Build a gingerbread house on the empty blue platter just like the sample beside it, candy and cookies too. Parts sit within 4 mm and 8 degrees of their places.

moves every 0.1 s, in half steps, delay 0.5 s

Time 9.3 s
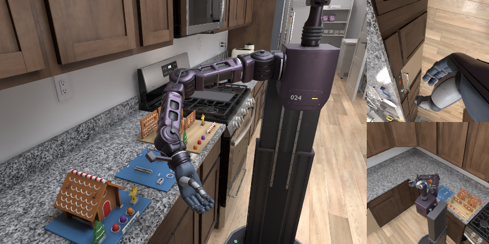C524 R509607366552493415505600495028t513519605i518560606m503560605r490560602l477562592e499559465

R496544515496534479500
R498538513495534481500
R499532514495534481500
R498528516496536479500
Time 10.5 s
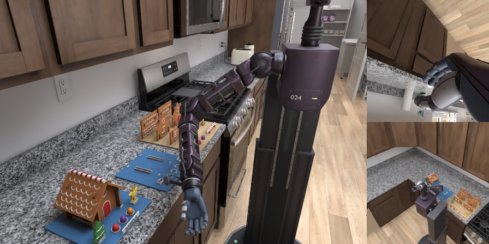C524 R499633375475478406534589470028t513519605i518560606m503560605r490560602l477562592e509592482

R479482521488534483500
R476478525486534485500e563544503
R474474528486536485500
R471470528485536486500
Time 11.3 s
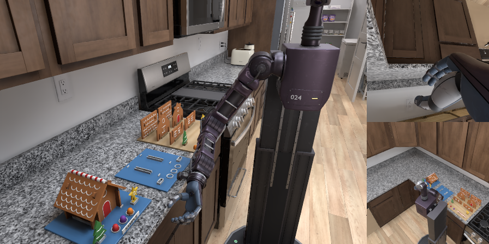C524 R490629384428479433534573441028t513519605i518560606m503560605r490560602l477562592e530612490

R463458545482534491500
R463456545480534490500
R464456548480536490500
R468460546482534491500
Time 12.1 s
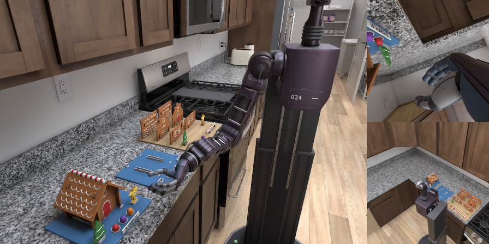C524 R474615402403485480510551415028t513519605i518560606m503560605r490560602l477562592e549622484

hold
R500494500496506499500e499498494
R493486502487520498500e507498475
R487482508478528496500e512498461
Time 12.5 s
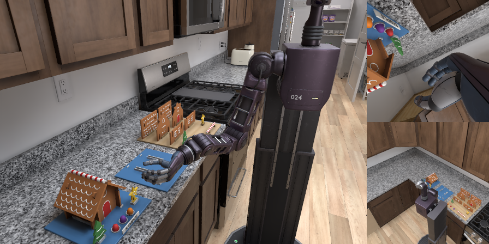C524 R470611407401487493500545411028t513519605i518560606m503560605r490560602l477562592e553623480

R482486514474530495500e511498463
R476492522474530495500e502498471
R469494527471530495500e495496476
R465498533470528497500e489494484
R464500538470528497500e484494491
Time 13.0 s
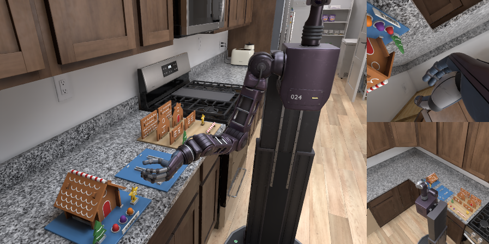C524 R469609408401488499495541409028t513519605i518560606m503560605r490560602l477562592e553622477

R464504541470528497500e480494497
R462504544470528497500e474492501
R462504547470528497500e471490505
R463506552470528497500e477492500
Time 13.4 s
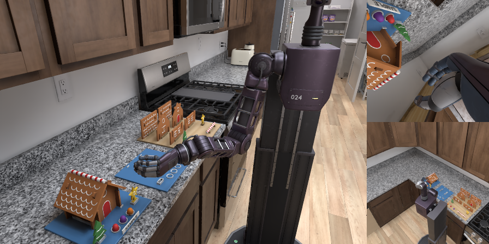C524 R464608413403493522477524406028t513519605i518560606m503560605r490560602l477562592e554622471

R464508553470528497500
R465508556470528497500
R469508557471526498500
R471510561472528497500
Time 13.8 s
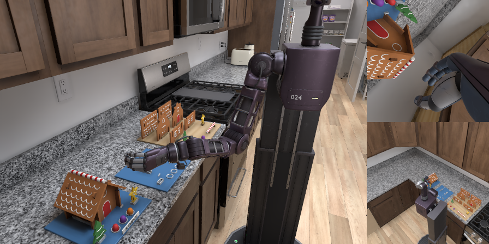C524 R456609421409502542459505409028t513519605i518560606m503560605r490560602l477562592e550621470

R474510563471528495500
R478508566471528495500
R482508569474530495500e493492480
R486508572475530493500
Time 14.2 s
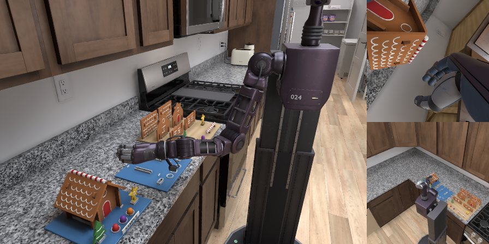C524 R448611433419515557441487420028t513519605i518560606m503560605r490560602l477562592e547619468

R493510572473530492500
R498508576473530492500
R505506579476530492500
R513506582477532490500
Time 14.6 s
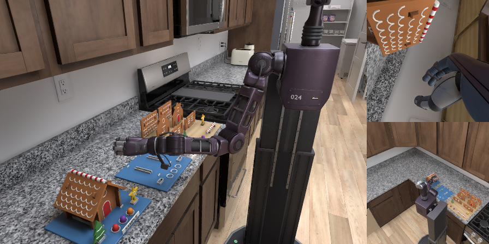C524 R442613446432530567427474437028t513519605i518560606m503560605r490560602l477562592e545618466

R523504585477532487500
R533504585478532486500
R545504587481532485500
R557504586482532484500
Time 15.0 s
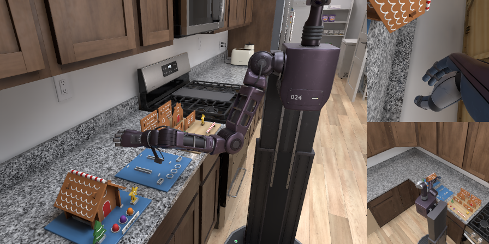C524 R440616462449547572414469460028t513519605i518560606m503560605r490560602l477562592e544617463

R570502586483530482500
R578502582486528482500e514502488
R585504580490526480500e516494462
R590506571493524480500e515482441
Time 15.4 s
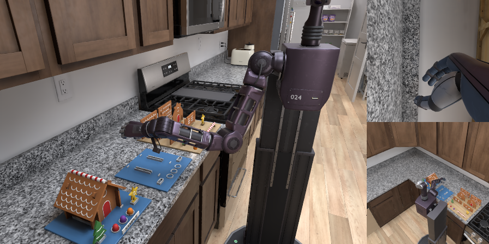C524 R445618479470562572405472485028t513519605i518560606m503560605r490560602l477562592e543616463

R594508564493522480500e514476435
R600512561496520479500e511472436
R599522558497516480500e515480451
R597532554499514482500e517488465
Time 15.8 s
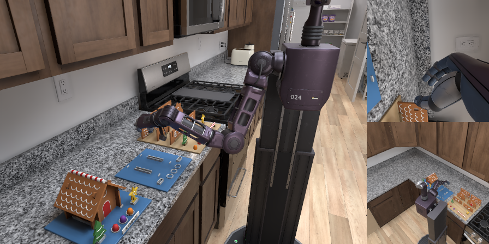C524 R459619497493573568402483508028t513519605i518560606m503560605r490560602l477562592e546617463

R585544547499510484500e524500485
R564554538501506488500
R538546526500504493500
R517524511
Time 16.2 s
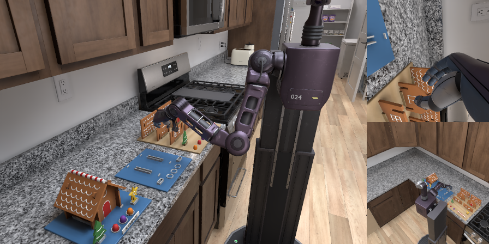C524 R478622511514576563403497524028t513519605i518560606m503560605r490560602l477562592e549613450

hold
R501500498
hold
R503504502t500506500i500494500m500495500r500495500l500496500
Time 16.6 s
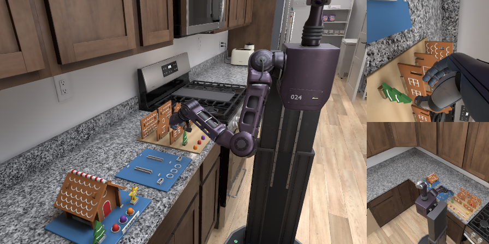C524 R495630520526575561405508531028t513519605i518560606m503560605r490560602l477562592e555613447

R508526509
R512548517t500506500i500494500m500495500r500495500l500495500
R512552517503500500500t500505500i500494500m500495500r500495500l500495500
R511540516t500505500i500494500m500495500r500495500l500495500e510506507
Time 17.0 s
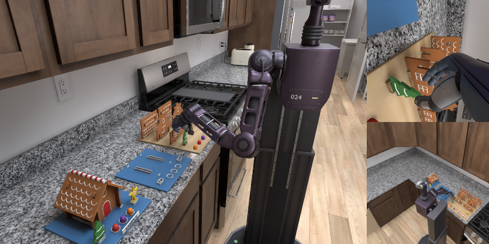C524 R497633522528575560406509532028t513519605i518560606m503560605r490560602l477562592e556614448

R507522508t500505500i500494500m500495500r500494500l500494500e500500497
Rt500505500i500493500m500494500r500494500l500494500
Rt500505500i500493500m500495500r500494500l500494500
Rt500501500i500498499m500494500r500494500l500494500
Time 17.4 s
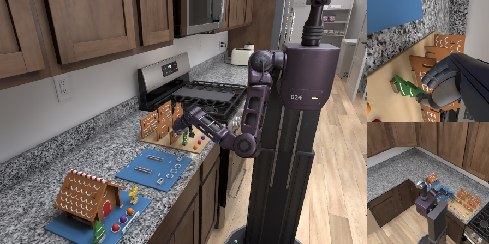C524 R498639524528575560406509532017t513525605i518554606m503555605r490556602l477558592e558616450

Rt500504499i500497499m500498500r500493500l500493500
Rt501509497i499494498m500499499r500494500l500494500
Rt501515495i499493497m500499498
Rt501517494i499492497m500498498
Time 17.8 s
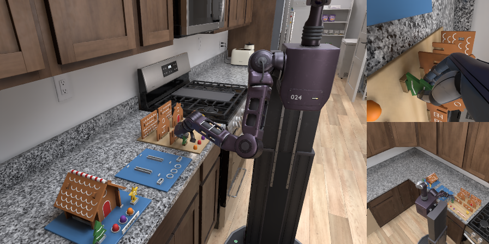C524 R499644526528574561406509532006t513529605i518548606m503549606r490549602l477551592e560616450

Rr501497499
R503498500
R503488500t501515495m500499500
R503476500e486490489
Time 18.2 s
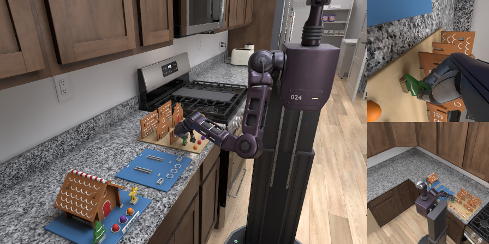C524 R499644526528574561406509532004t513529606i518545606m503545606r489541603l476543592e560616450

R501464498e480488487
R501460498e480490493
R500472500e487496498
R502488501
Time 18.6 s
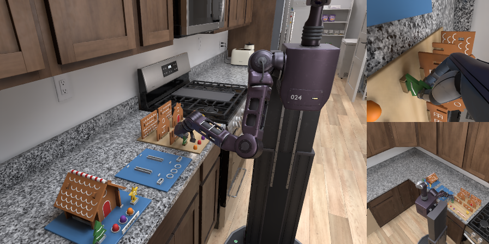C524 R499644526528574561406509532002t513530605i517544606m503544604r490540603l477541592e560616450

hold
hold
hold
hold
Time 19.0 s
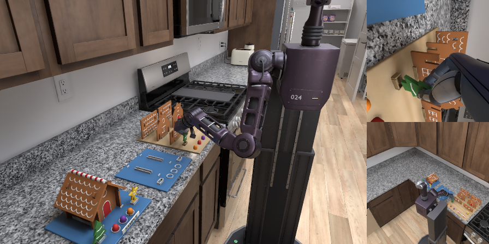C524 R499638526528574561406509532002t512529605i517544606m503545605r490540603l477541592e557615448

hold
R504498498
Ri500494498
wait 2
R498496463492510497500
R494494425485520494500
